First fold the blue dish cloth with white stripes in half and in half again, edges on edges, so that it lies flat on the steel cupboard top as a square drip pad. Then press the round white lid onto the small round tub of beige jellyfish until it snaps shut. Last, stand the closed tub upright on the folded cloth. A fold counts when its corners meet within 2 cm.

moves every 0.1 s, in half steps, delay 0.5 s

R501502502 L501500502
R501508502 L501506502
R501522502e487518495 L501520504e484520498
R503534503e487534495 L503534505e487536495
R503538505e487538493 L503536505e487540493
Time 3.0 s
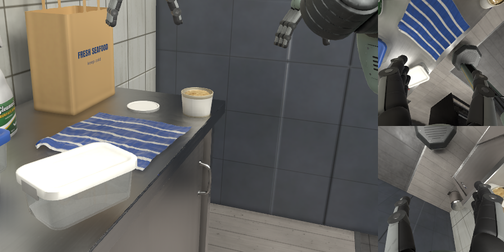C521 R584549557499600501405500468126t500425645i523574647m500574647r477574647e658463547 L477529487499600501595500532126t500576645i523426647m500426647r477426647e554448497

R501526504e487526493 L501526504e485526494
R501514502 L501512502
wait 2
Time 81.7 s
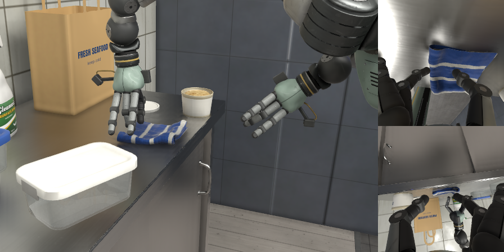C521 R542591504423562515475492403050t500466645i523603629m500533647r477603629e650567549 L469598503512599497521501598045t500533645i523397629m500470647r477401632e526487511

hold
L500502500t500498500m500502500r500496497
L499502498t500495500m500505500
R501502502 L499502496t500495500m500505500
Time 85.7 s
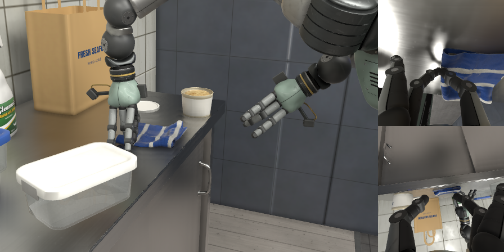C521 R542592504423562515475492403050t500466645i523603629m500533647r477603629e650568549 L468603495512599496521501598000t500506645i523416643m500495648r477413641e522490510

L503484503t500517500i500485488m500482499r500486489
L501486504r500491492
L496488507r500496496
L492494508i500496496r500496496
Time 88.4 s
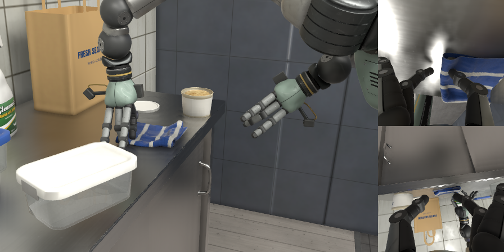C521 R542592504423562515475492403050t500466645i523603629m500533647r477603629e650568549 L465603495512599496521501598030t500525645i523400631m500477647r477399631e521491509

hold
hold
L501502502
L501504502
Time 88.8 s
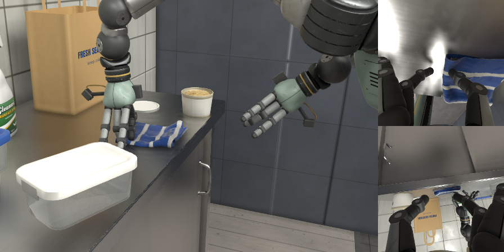C521 R542592504423562515475492403050t500466645i523603629m500533647r477603629e650568549 L465603493512599496521501598030t500525645i523400631m500477647r477399631e520491509

L502504500
L500504498
L499502498
L499502496
L499500494
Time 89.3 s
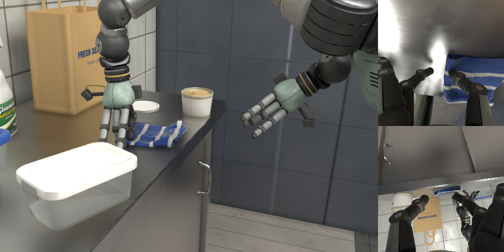C521 R542592504423562515475492403050t500466645i523603629m500533647r477603629e650568549 L465603493512599496521501598030t500525645i523400631m500477647r477399631e520492509

L501500494
L500500498
L500502498
hold
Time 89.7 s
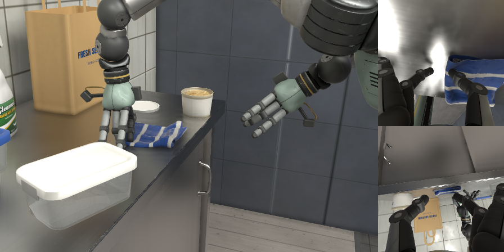C521 R542592504423562515475492403050t500466645i523603629m500533647r477603629e650568549 L464604492512599496521501598030t500525645i523400631m500477647r477399631e519492508

L501500502
hold
hold
L501486502
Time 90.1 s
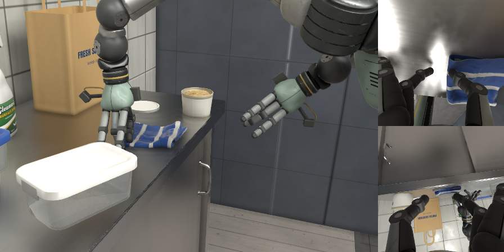C521 R542592504423562515475492403050t500466645i523603629m500533647r477603629e650568549 L464604491512599496521501598030t500525645i523400631m500477647r477399631e519492508

L501470504e495480486
L500456516500508502500
L497452528499518506500
L492464543496528507500
L490486551494534507500
